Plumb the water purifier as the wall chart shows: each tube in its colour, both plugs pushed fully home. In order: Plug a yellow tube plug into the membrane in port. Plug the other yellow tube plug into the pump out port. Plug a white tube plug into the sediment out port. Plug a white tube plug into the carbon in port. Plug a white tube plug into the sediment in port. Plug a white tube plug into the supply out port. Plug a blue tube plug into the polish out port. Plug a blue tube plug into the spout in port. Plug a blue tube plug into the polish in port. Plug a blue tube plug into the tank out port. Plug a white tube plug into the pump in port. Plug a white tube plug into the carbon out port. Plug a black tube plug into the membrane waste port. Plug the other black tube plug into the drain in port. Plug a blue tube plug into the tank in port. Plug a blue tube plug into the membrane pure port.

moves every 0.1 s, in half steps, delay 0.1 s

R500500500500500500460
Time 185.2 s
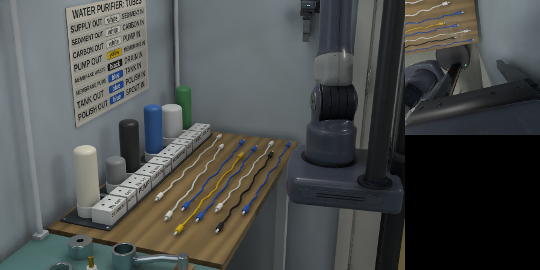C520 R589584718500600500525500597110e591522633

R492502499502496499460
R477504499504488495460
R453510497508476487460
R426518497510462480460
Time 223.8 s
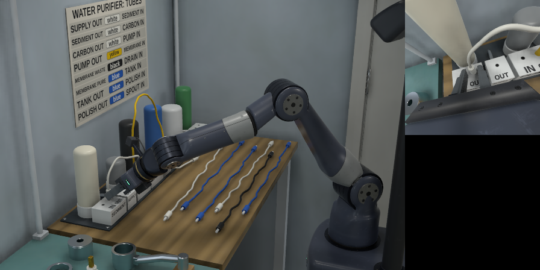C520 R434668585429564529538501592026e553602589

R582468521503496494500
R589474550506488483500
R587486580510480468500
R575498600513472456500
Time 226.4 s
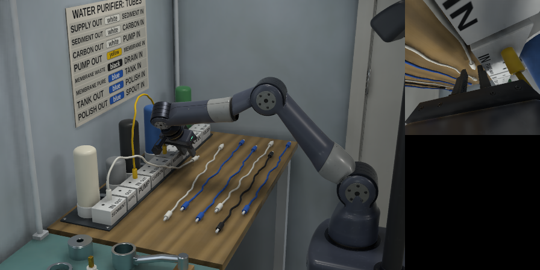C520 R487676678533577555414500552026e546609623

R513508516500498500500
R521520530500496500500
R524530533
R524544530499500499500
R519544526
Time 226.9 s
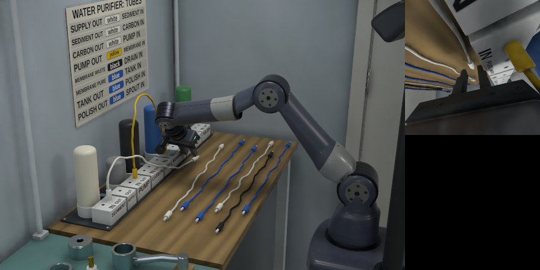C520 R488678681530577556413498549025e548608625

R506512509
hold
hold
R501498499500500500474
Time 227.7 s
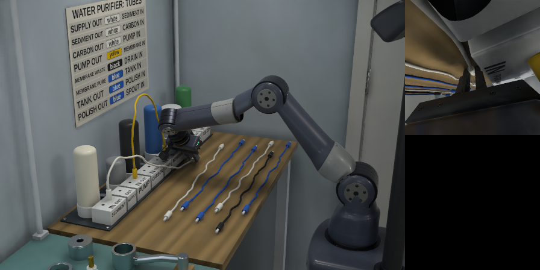C520 R491684685532577555414500550014e548609627

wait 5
R501498499
hold
hold
R506488497
R510474493
R511456483499502504500
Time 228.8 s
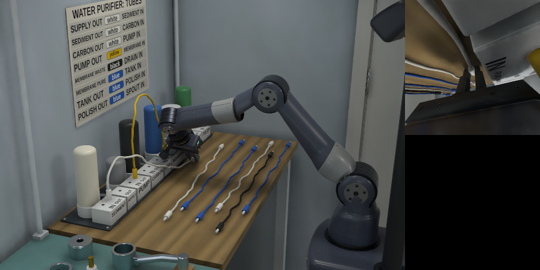C520 R491682685532577555413500550014e548608626

R513440470497508511500
R509436452493518524500
R501440435487526535500
R491450425483532545500
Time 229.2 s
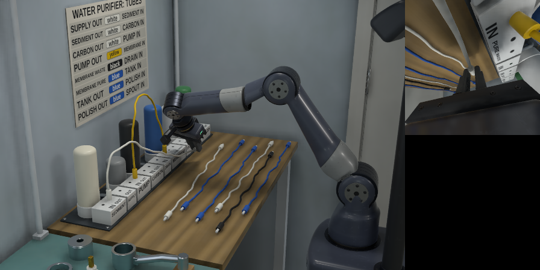C520 R493670676526583550419491558014e555601623

R484462421482534551500
R478472415482536554500
R474480413481536552500
R468486416481536552500
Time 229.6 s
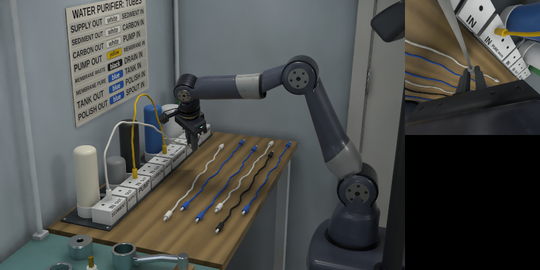C520 R489662658503594534445473579014e567592617

R463488416481536552500
R453490420482536554500
R443494430482536554500
R430500446481536552500
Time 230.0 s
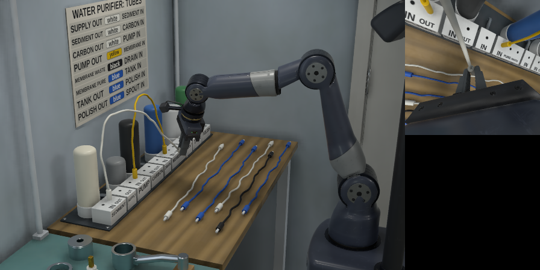C520 R479660640473593525481470593014e576587611

R421504462482534554500
R418510482482534554500
R422510498482534554500
R438508508485532548500
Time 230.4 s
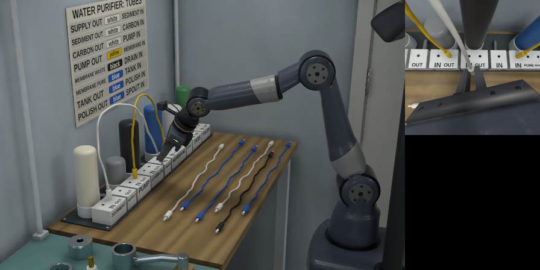C520 R465661633448582523513481597014e576587609

R455508511488528539500
R469504511493520530500
R483504508496510518500
R491502506497504508500
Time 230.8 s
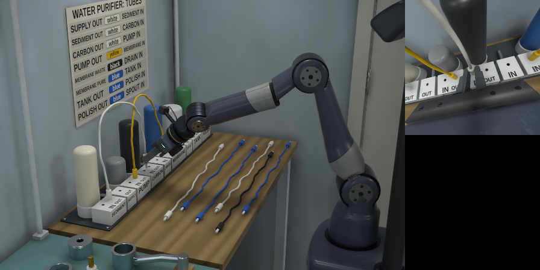C520 R453663635431567529536497593014e571589609

R497500503499502504500
hold
hold
hold
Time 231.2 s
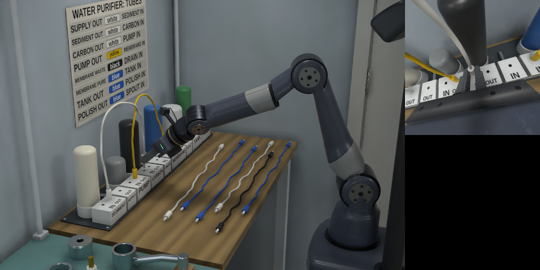C520 R452663635429564529538500592014e571589609

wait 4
R503498503
hold
hold
hold
R500504503
R501508504499500501500
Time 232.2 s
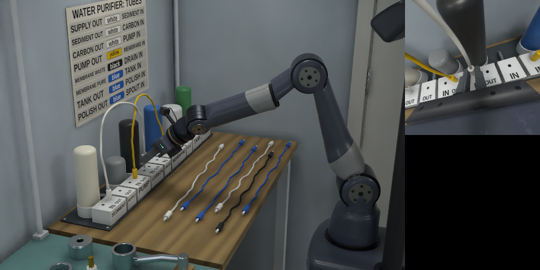C520 R452663635429564529538500592014e571589609

R501510504
R501508501
R500508500
R501508499
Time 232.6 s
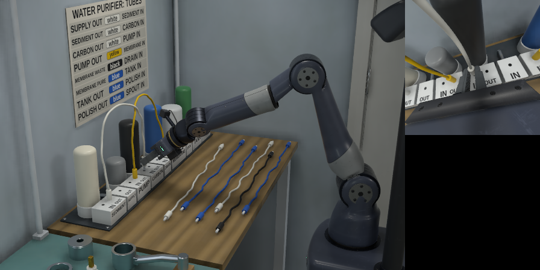C520 R452666636429564529538501592014e570590610

R503508500
R501512501
hold
hold
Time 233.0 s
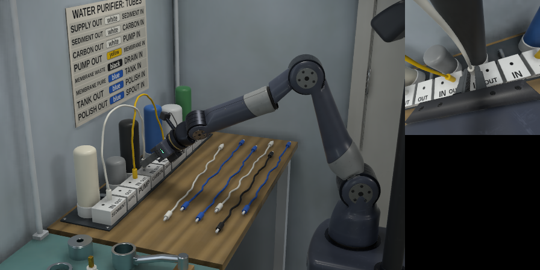C520 R452667636428563529538501592014e569590610

hold
hold
R501510501
R501520501
R500524500
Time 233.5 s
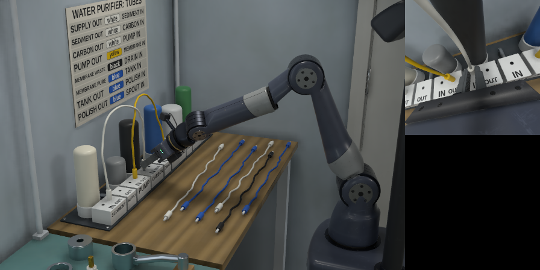C520 R452668636428563529538501592014e569590610

R499530501
R499528501
hold
R501508501
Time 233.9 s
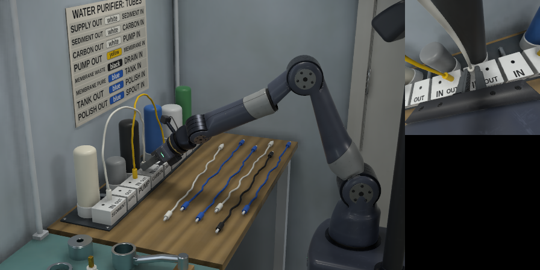C520 R452670636427562529538501592014e568591610

R501498501
R501496501
R501496501500500500500
hold
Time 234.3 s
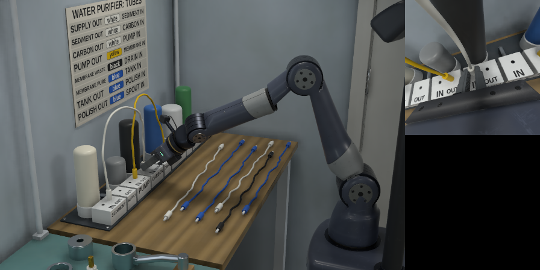C520 R452670636428564529538501592014e568591610

hold
R503496500500500500512
hold
hold
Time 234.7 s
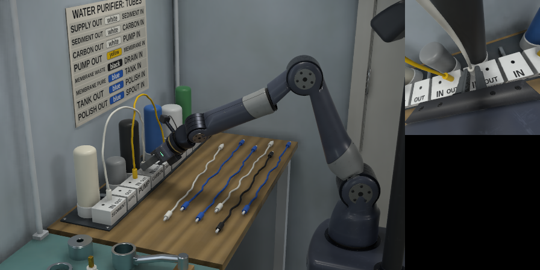C520 R452669636428564529538501592019e568591610

R501498501
hold
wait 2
R509496497
R516492493
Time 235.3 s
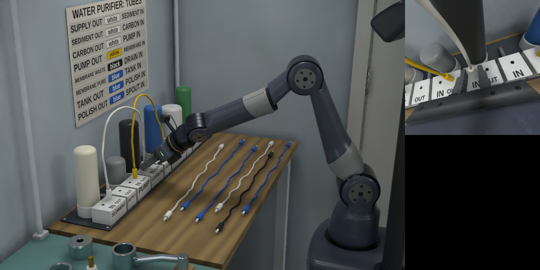C520 R452669636428564529538501592026e568591610

R527484488497502500500
R537480481494504497500
R543480472482512493500
R544482465468522487500
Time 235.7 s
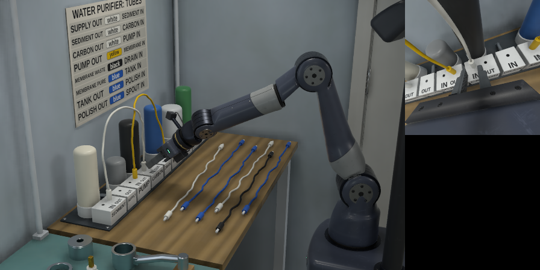C520 R457666633429565528539503592026e573588609

R541486457455530480500
R537492449448536475500
R533498445444538474500
R526502444442538475500
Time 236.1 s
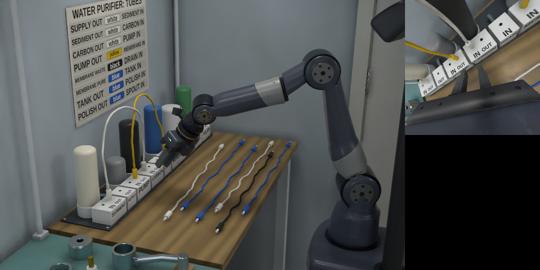C520 R467664622447583517563525574026e578586607

R519508442442538475500
R515514441442538475500
R513516442442538475500
R513518445442538475500
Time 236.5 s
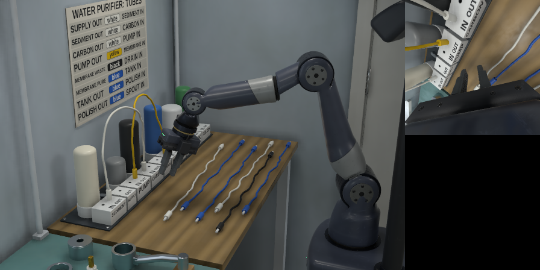C520 R471666609466593491585535539026e574588607

R513520448442536475500
R513524448442538475500
R513524453442538475500
R513524459444536477500
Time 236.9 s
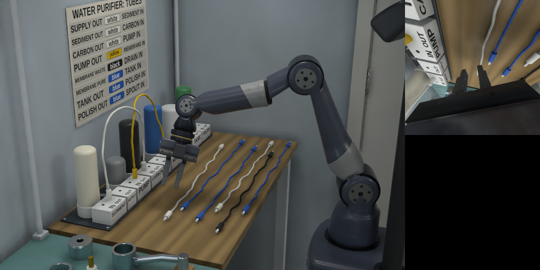C520 R474670599476590464596527503026e568590610

R510522470449534480500
R509516480458530483500
R507510490470520487500
R506508494480512491500
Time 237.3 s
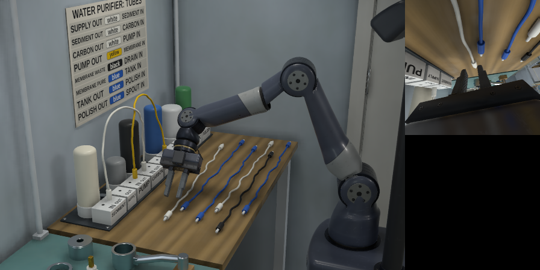C520 R476675592476574437595505470026e565593614

R504504496
hold
hold
hold
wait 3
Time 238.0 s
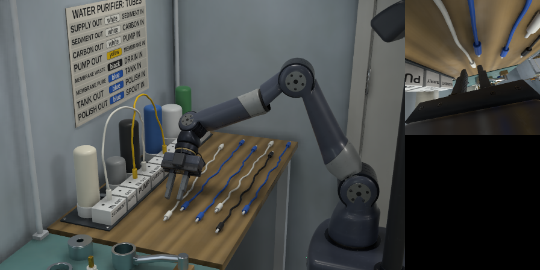C520 R476676591476571434594500466026e564594615

R495510480500498500500
R488522462500496500500
R486530460500496500500
R490530470
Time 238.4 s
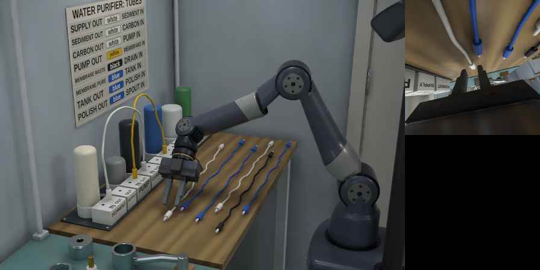C520 R475678587477571433595500468026e561595613

R496522482
R500512494
hold
hold
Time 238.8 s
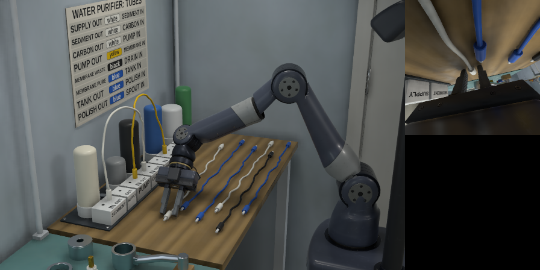C520 R473684582478571433595500468026e558597612

R500498500500500500474
hold
hold
hold
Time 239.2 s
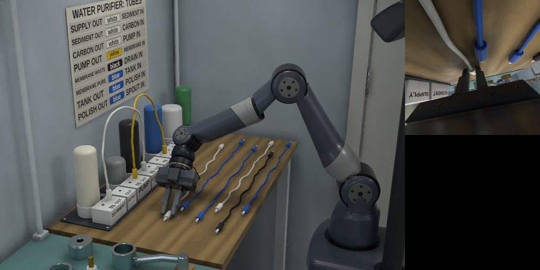C520 R473684582478571433595500468017e558597612

hold
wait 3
R503490500
R501480501
R499466499503496503500
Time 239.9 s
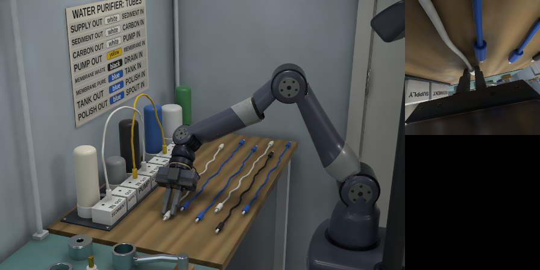C520 R473683582478571433595500468013e558597612

R493454496510492504500
R486446491524484510500
R479446490535474516500
R469450486545466520500
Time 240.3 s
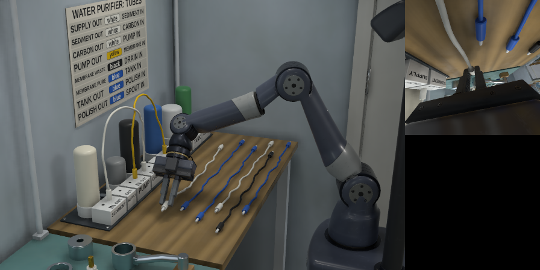C520 R471674581479576438597506475013e561595610

R463458483549462522500
R458466480551462523500
R452470480551462523500
R449478482551464523500
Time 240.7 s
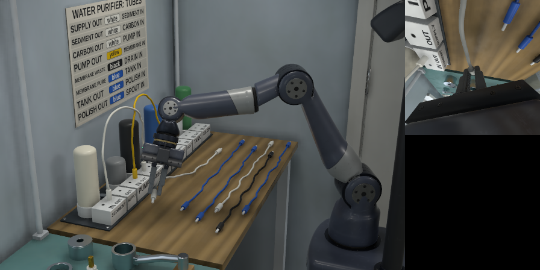C520 R463665577479590463596526508013e559596603

R446482485549464525500
R444486488549462525500
R442490495551462523500
R441496502551462523500
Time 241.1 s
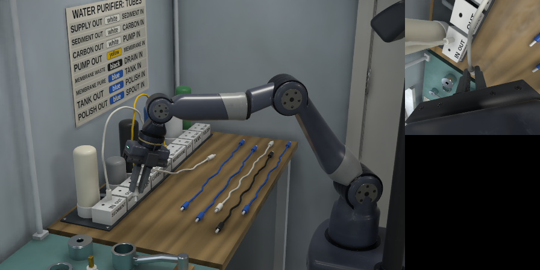C520 R451661573469595491583532546013e553601594

R441502508551464523500
R443506514552462525500
R450508515549462525500
R462506515545466523500
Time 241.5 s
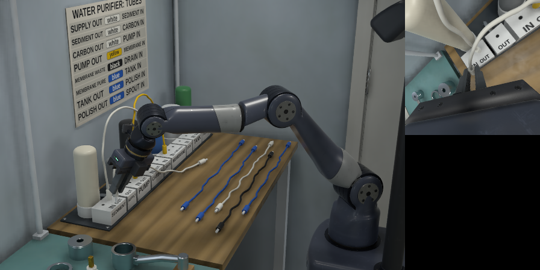C520 R438662575452586515561520577013e548607588

R473506512541472519500
R484504510527480513500
R490504507515488507500
R497500506507494504500
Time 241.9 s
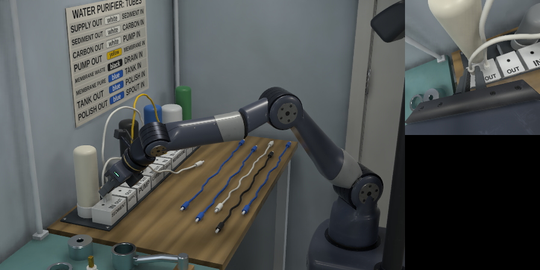C520 R431663577437573526541503591013e549607586

R500500503
R503498503500500500500
hold
hold
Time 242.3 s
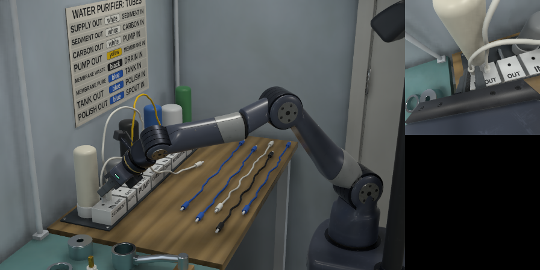C520 R430664577435571527538500592013e549607586

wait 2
R500502503503500500500
R500506503504500501500
R501508501
R501506501501500501500
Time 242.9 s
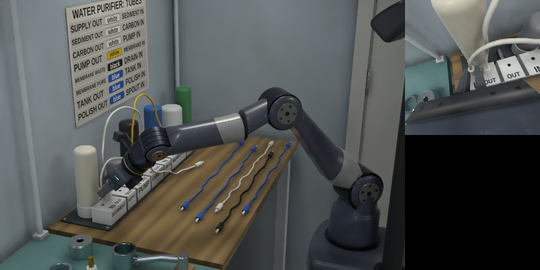C520 R430665578434570528538499592013e548607586

R501506501
R501506501
R501508501
R501512501
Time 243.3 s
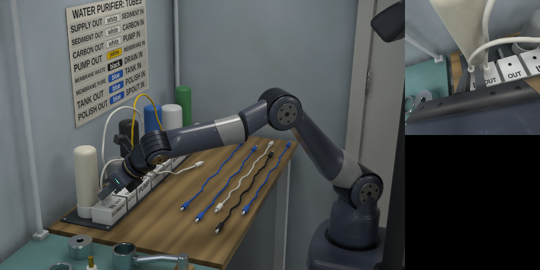C520 R430666578434570528538498592013e548607586

hold
R501508501
hold
hold
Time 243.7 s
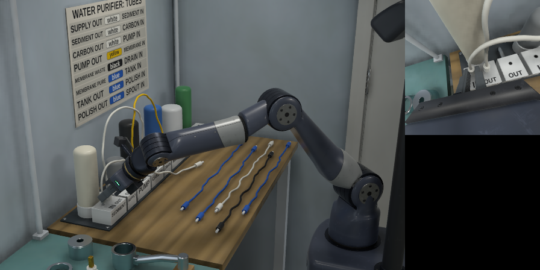C520 R430668578434570528538498592013e548608586

R501510501
R501518501
R500526503
R499530501
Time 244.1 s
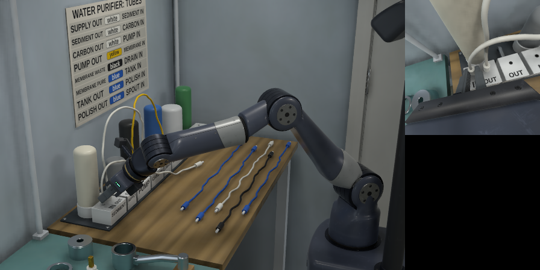C520 R430668578433569529538499592013e548608586

R499528501
hold
R500510503
R501498501
